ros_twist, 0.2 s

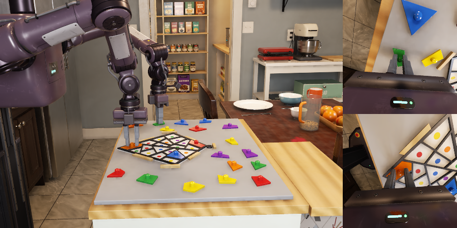R 365 9 35, 0 -1 -100, 100 -6 0, 21. L 454 270 31, -1 0 -100, 33 -94 0, 13. Base. Camera 497 -1047 443, 1 96 -28, 100 -1 -2

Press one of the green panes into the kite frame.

right_twist: {linear: {x: 0.000, y: 0.000, z: 0.000}, angular: {x: 0.00, y: 0.00, z: 0.00}}
right_gripper: {position: 0.021}
left_twist: {linear: {x: 0.000, y: 0.000, z: 0.000}, angular: {x: 0.00, y: 0.00, z: 0.00}}
left_gripper: {position: 0.000}
cmd_vel: {linear: {x: 0.000, y: 0.000}, angular: {z: 0.00}}
